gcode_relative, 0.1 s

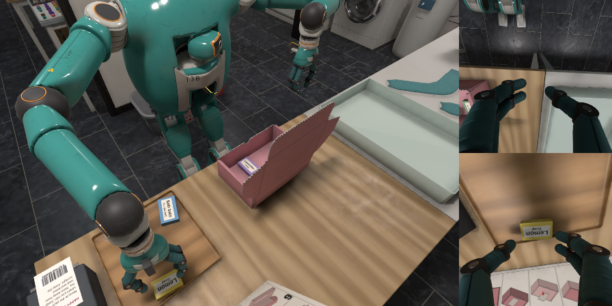R 614 -417 869, 16 -1 -99, 12 99 1, 63, tips 0 -41 146, 12 40 147, -12 39 147. L 352 277 934, 6 0 -100, 0 100 0, 29, tips 0 24 146, 12 -23 147, -12 -23 147. Base. Camera 850 -384 1480, -54 37 -75, 58 81 -2

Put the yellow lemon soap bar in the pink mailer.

T1 G91 G1 X-0.6 Y0.4 Z-14.2 A0.0 B0.0 C0.0 S78.0
T2 G91 G1 X0.0 Y0.0 Z0.0 A0.0 B0.0 C0.0 S29.3
